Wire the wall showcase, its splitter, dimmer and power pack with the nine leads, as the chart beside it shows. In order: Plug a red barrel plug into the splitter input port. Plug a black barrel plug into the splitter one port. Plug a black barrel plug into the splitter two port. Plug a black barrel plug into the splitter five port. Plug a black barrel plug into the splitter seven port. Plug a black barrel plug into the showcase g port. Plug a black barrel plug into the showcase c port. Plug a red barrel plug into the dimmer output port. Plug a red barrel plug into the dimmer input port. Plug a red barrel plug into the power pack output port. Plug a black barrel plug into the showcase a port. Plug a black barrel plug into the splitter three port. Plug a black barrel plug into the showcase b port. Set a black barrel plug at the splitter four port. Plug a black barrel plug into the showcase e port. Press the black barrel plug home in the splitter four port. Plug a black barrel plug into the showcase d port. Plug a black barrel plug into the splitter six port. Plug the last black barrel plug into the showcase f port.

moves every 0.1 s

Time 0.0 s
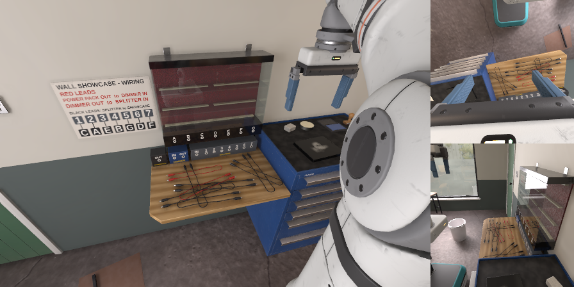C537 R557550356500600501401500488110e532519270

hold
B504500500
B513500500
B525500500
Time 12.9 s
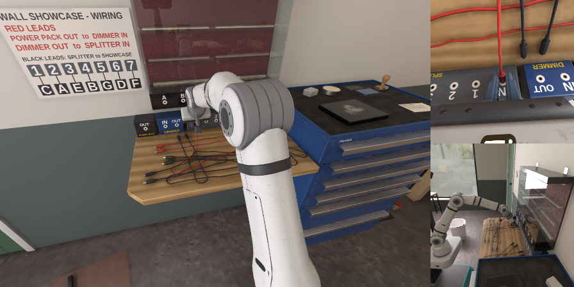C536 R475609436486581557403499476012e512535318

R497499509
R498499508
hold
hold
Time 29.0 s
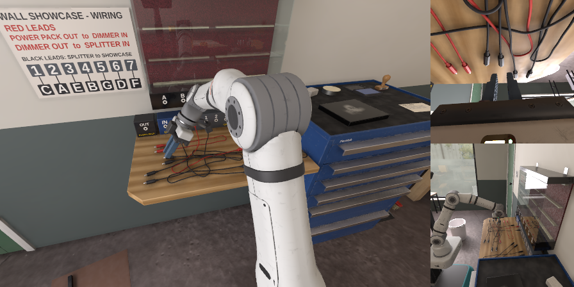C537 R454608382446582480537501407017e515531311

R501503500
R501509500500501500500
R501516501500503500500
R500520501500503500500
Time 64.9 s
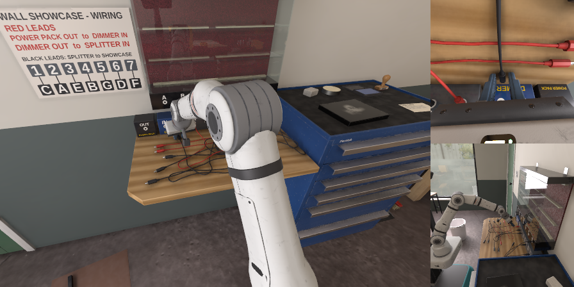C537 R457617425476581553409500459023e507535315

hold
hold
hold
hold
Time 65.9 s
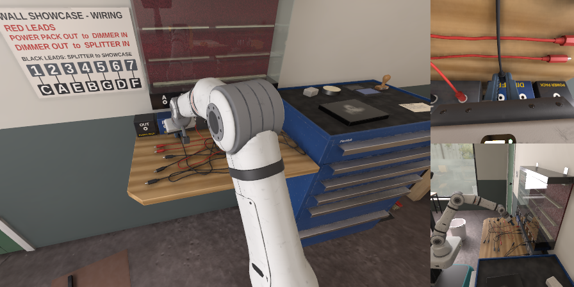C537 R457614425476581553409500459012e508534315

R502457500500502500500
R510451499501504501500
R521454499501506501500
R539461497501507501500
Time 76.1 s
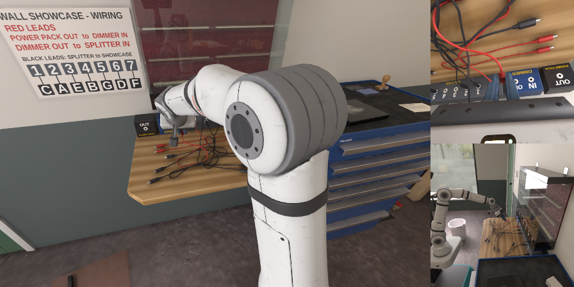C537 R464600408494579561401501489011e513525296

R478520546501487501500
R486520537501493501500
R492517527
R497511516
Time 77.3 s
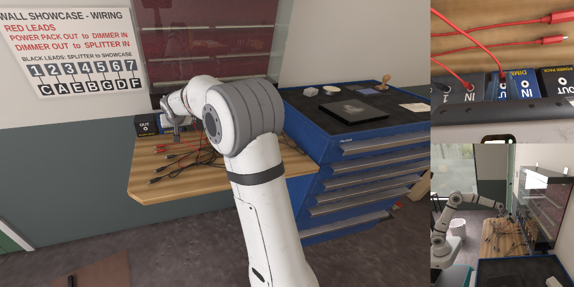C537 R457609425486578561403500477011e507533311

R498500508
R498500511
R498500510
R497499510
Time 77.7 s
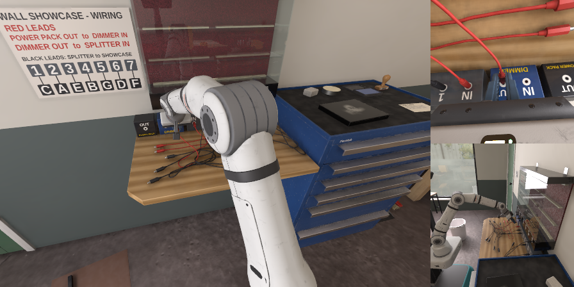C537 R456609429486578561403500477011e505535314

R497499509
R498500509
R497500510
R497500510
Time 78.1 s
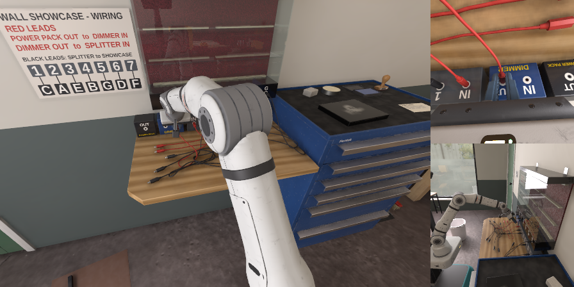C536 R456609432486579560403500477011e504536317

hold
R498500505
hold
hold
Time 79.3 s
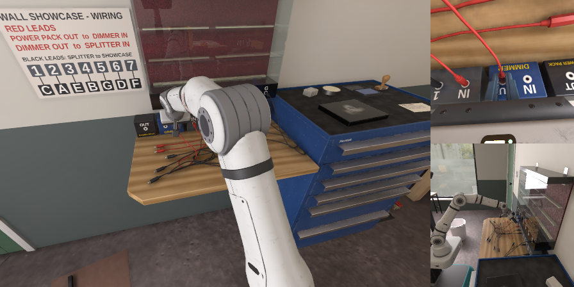C536 R455609433486579560403500477011e504537318

hold
hold
hold
hold
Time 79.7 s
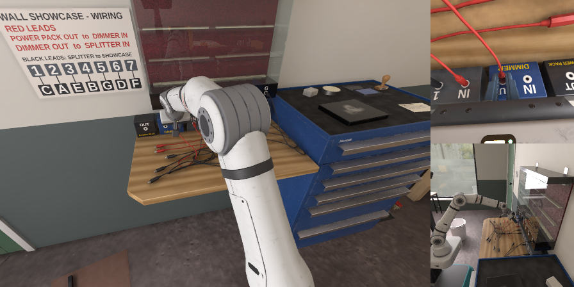C536 R455609433486579560403500477011e504537318

hold
hold
R499500502
R500500499
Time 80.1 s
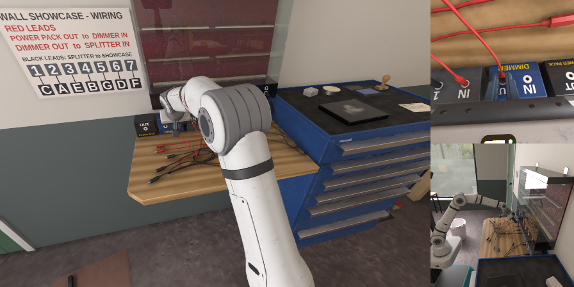C537 R456609432486579560403500477011e504537317

R500500498
hold
hold
hold
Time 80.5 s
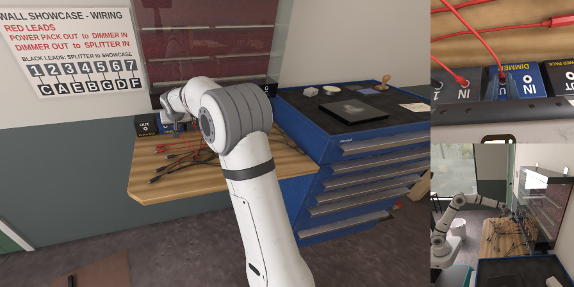C537 R456609432486578561403500477011e505536316

hold
hold
hold
R500500498499499500512
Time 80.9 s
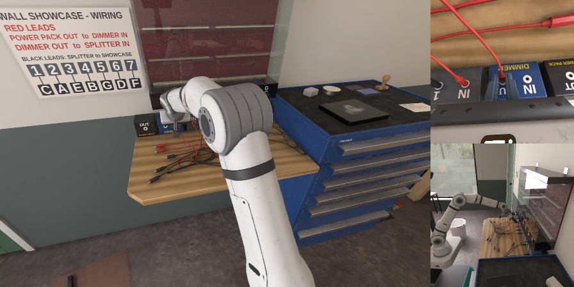C537 R456609432486578561403500477011e505536316

hold
hold
hold
hold
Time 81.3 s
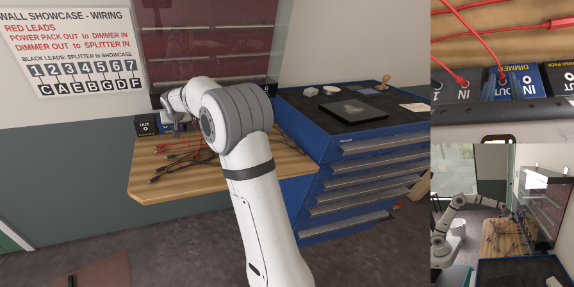C537 R456609432485578560403500476023e505536316

hold
R501495496
R502489492
R504478484500499500500
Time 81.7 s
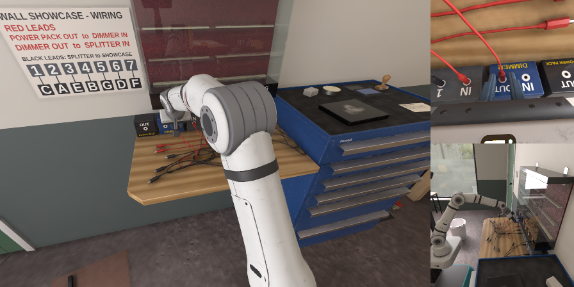C537 R456606430485578561403500476023e505535315

R504469480500495500500
R502461480500487500500
R498457485499478500500
R493457489498470499500
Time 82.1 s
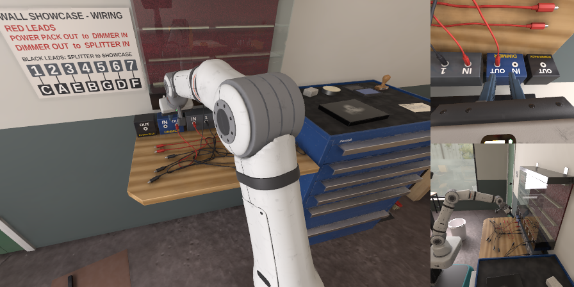C537 R456590422473579555410500456023e511530307

R486460489498464499500
R478470485499462499500
R472484481499463500500
R471502479499463500500
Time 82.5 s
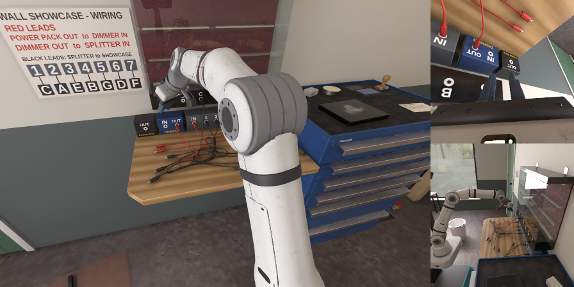C537 R447580416451580534444501417023e512530309

R475518481499462499500
R482534485500461499500
R488544488500461499500
R495547491500464499500
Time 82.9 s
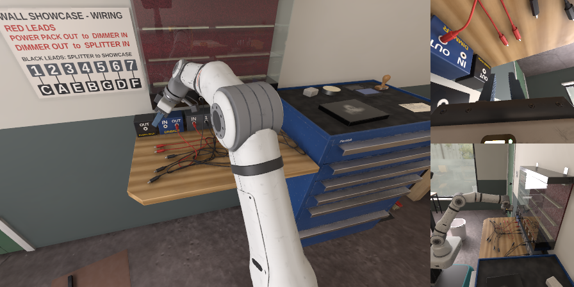C537 R441591410442581509488502401023e509536319

R498544493500468499500
R500535495500475500500
R500524497500482500500
R500513498500490500500
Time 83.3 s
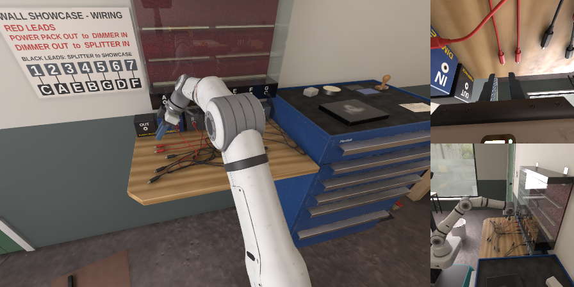C537 R440607408444581486526502403023e506545329

R500506499500496499500
hold
hold
hold
R501504500500499500500
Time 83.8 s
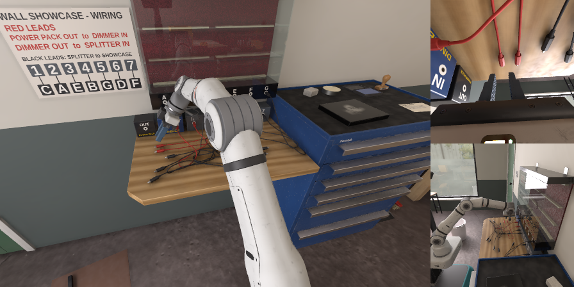C537 R440608408444582485528501404023e506546330

R501509500500498500500
R501516500500498500500
R500520500500498500500
R500520500
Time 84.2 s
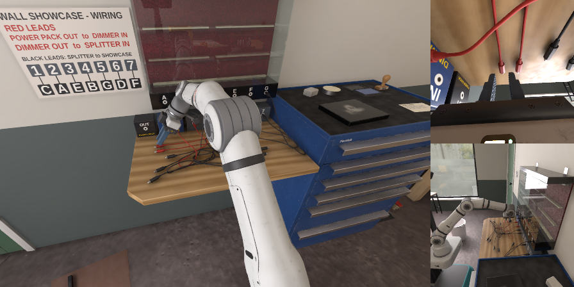C537 R440612408445582484530502405023e505548332

R500515500500499500500
R501508500
R501504500
hold
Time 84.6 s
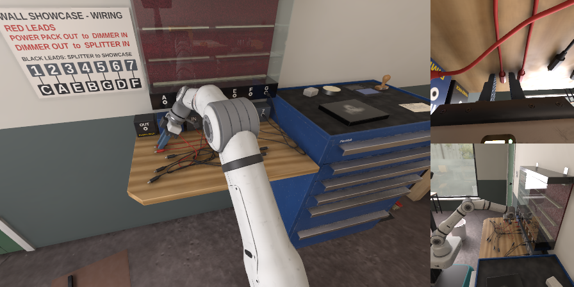C537 R440618408445582483531502405023e505549333

R500501500
hold
hold
R500501500500500500477
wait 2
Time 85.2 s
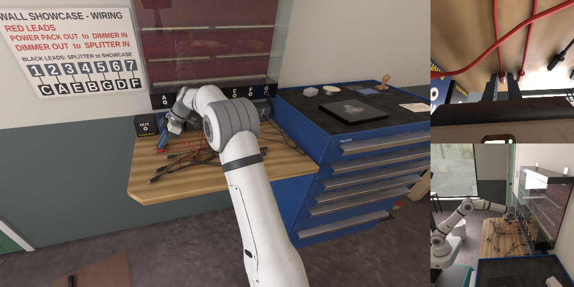C537 R440618408445582483531501405017e505549333

hold
hold
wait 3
R499495500
R499487500500501500500
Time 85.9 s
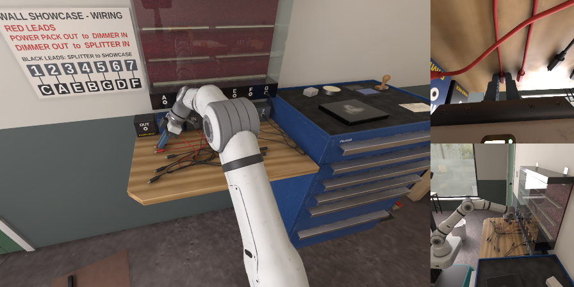C537 R441617408445582483531501405011e505549333

R499475500500505500500
R500468501500511500500
R500472503500522500500
R501482505500531500500
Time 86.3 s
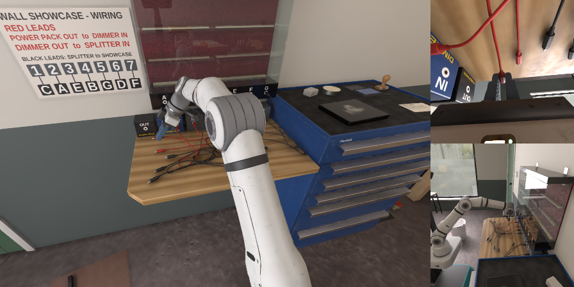C537 R440608408443582489521501402011e507544328

R502490506500538500500
R504493506500540500500
R505495506500541500500
R506497507501541500500
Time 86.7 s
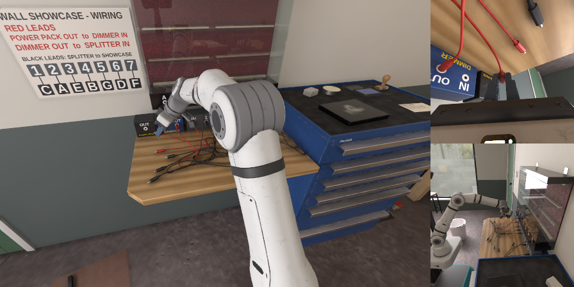C537 R442604411446581522462500408011e509534315

R507498507501540500500
R507499506501538500500
R507500505500537500500
R507500504500537500500
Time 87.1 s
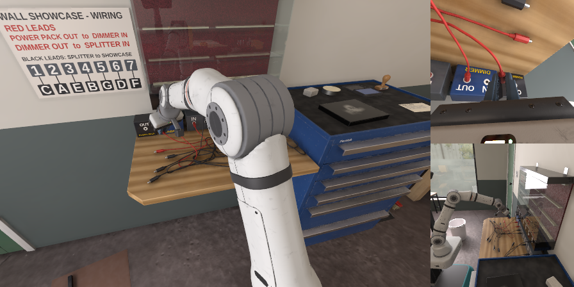C537 R444603414465581547420501440011e508531307

R506501507500533501500
R504504511501526501500
R501511516501517500500
R498515519500509500500
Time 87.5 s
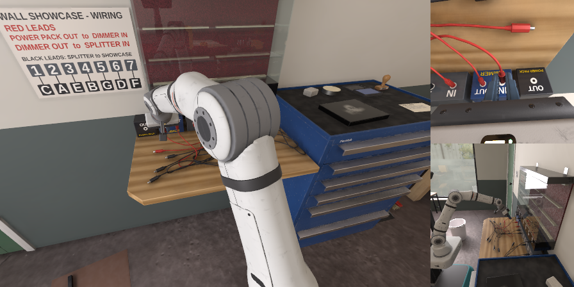C537 R446605418484580557404500473011e503532309

R497513516
R498508509500501500500
R499502502
hold
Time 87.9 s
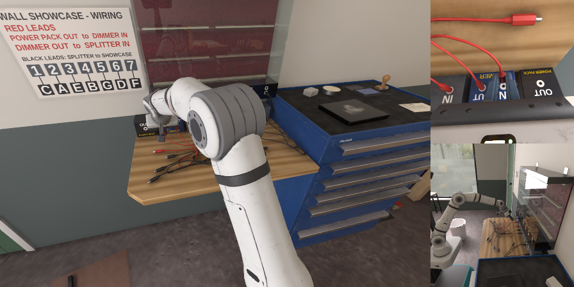C537 R445609422486581558403500476011e501535313

hold
hold
R499499504
R498498508
R498499511
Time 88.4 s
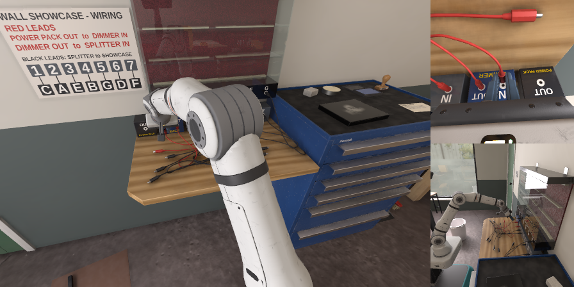C537 R445609423486581558403500476011e500536314

R498499510
R498499509
R498500509
R498499509
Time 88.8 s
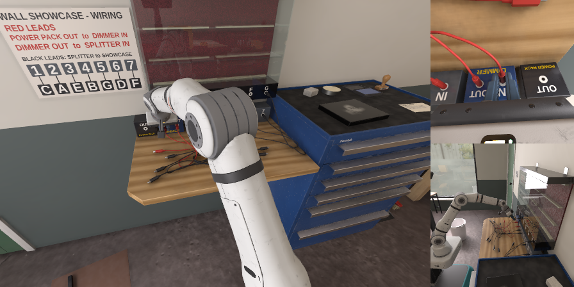C537 R444609427486581557403500476011e499538317

R497499510
R497499509
R498500508
R498500506
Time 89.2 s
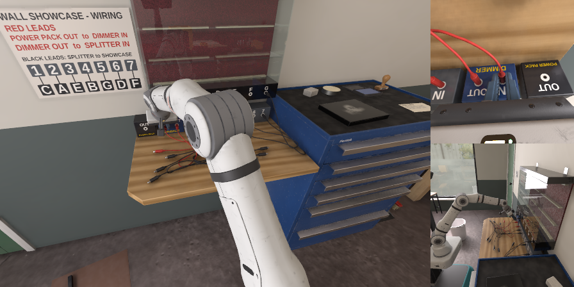C536 R443609430486581557403500477011e498540319

hold
hold
R499499501
R500499499
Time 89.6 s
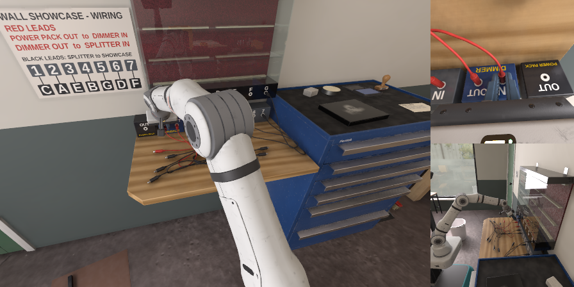C537 R443609430486581557403500476011e498540319

R500499498
hold
hold
R500499498500500500512
hold
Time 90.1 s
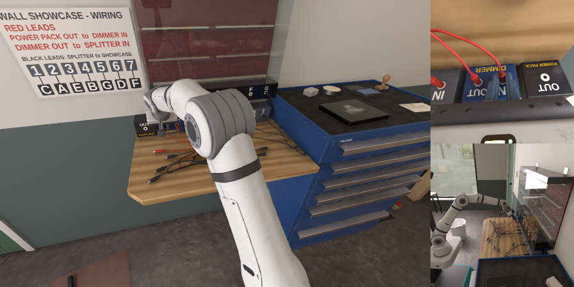C537 R443609429486580558403500476012e499539318

hold
R500500500
hold
hold
hold
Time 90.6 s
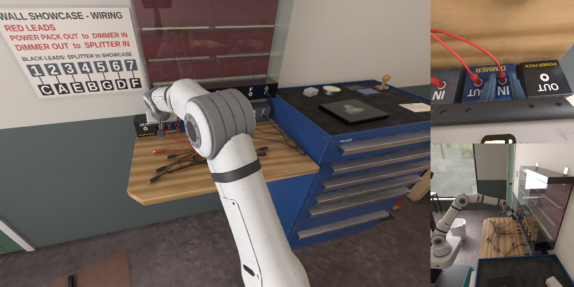C537 R443608429486580558403500476023e499539318

R501495496
R502488490
R504476482500498500500
R505469477500494500500
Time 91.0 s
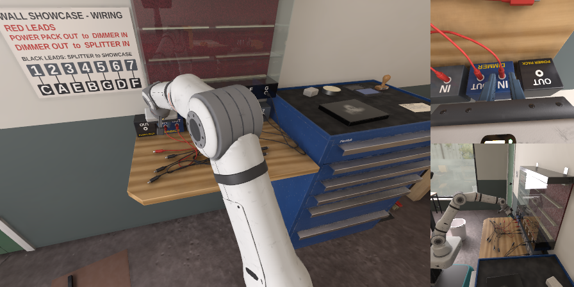C537 R444602424485580557403500475023e501536314

R503467480500487500500
R500470485499478500500
R497475485499469499500
R495479478499462500500
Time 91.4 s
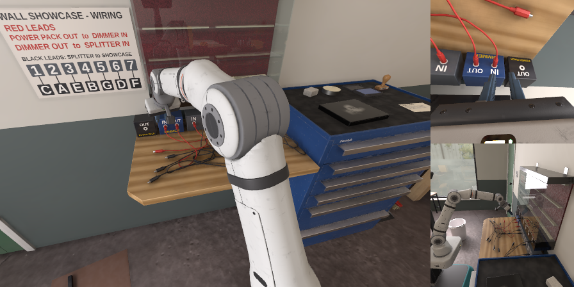C537 R444591417467581549417501444023e507531308

R494489470500459500500
R495501466500458500500
R495514468500458499500
R496524474499458499500
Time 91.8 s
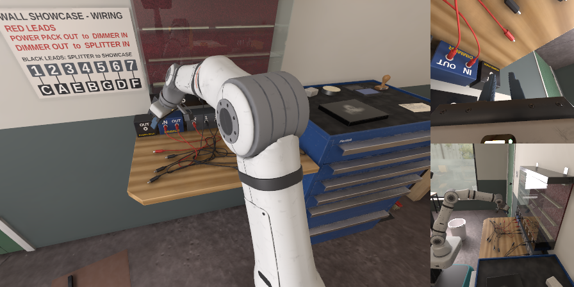C536 R442591406448581528455501411023e512529306

R497534482499459500500
R499536488499461500500
R500532492500468500500
R500524495500477500500
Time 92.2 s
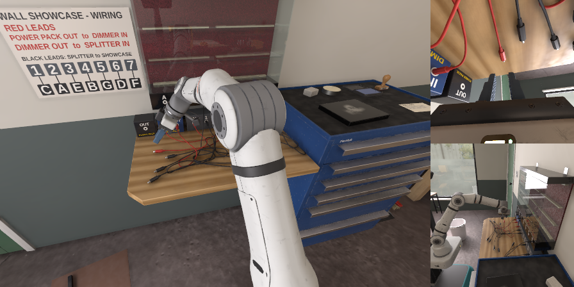C537 R441604400442582498506501400023e510535317

R501514496500487500500
R500506498500494500500
hold
R500500500
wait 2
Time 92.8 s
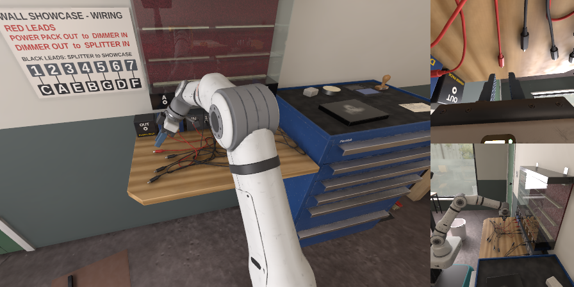C537 R442608399443582491518501402023e509538321

R500504500
R500509500
R500516500
R500520501
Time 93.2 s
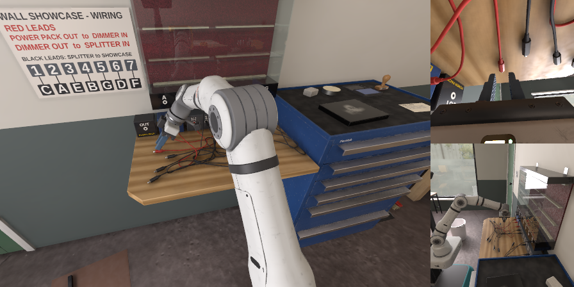C537 R442612399443581491518501402023e508538321

R501519501
R501516500
R500509500
hold
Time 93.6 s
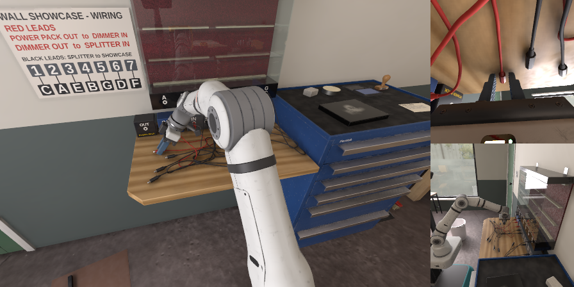C537 R442618400443581491518501402023e508540323

hold
R500501500500500500477
hold
hold
hold
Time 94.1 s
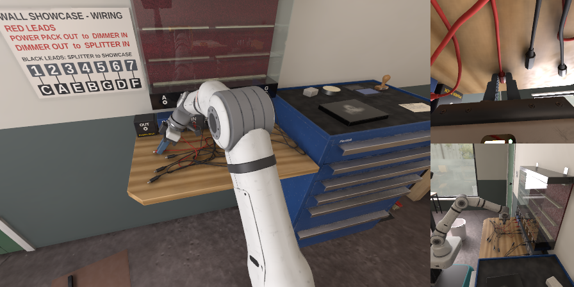C537 R442618400443581491518501402012e508540323

hold
hold
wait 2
R499494500
R499486500500501500500
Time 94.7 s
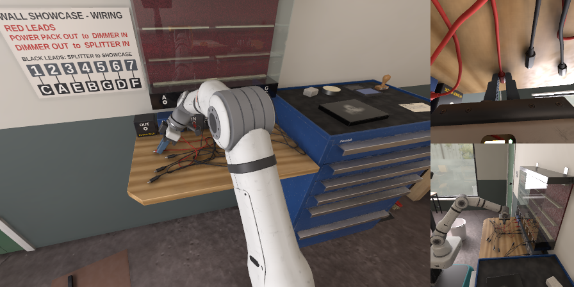C537 R442616399443581491518501402012e508540323

R499470501500505500500
R499460502500512500500
R498460503500523500500
R496467504500533500500
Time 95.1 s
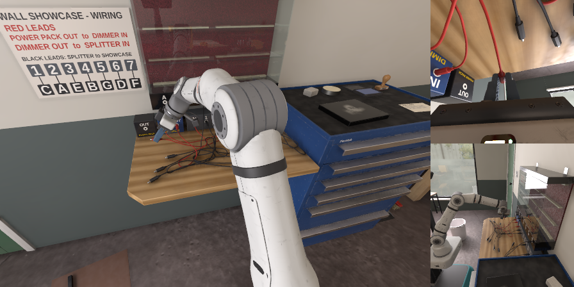C537 R441602401442581504495501400012e510535316

R491476504500539500500
R487483504500542500500
R483492505500541500500
R482499506501538500500
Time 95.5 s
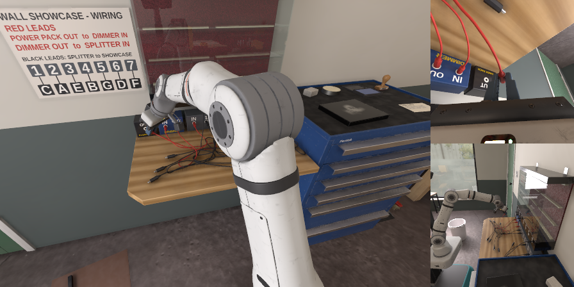C536 R435596403453581534442500418012e509529305

R481506509501536501500
R482510511501535501500
R484512514500535501500
R485515519501533500500
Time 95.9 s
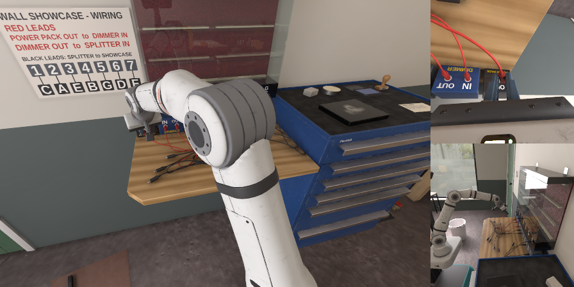C537 R428600407473581552411500455012e501531304

R487519523501529500500
R490521525501519500500
R493519522500509501500
R497512514
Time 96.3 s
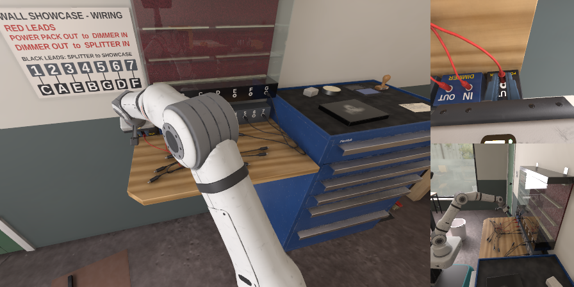C537 R425608416486581557403500476012e491539312

R499505506
R500500501
hold
hold
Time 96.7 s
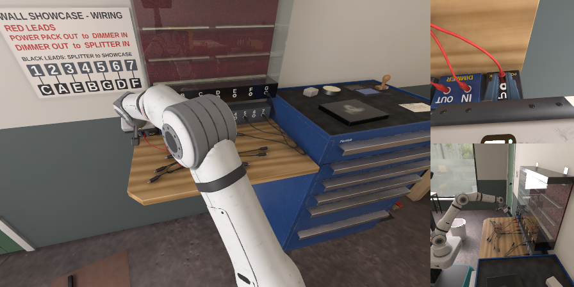C537 R424609417485581557403500476012e491540313

hold
R499499504
R497498508
R497499510
R497499510
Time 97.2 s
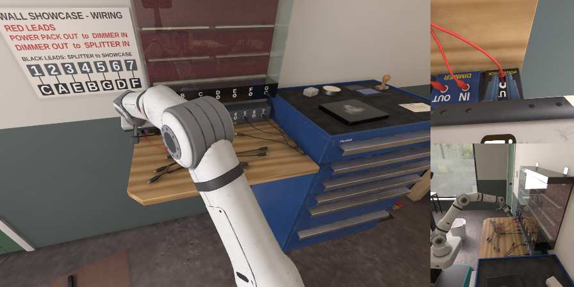C537 R424609420485581557403500476012e490542315

R498499509
R498500509
R498500509
R497499510501500500500
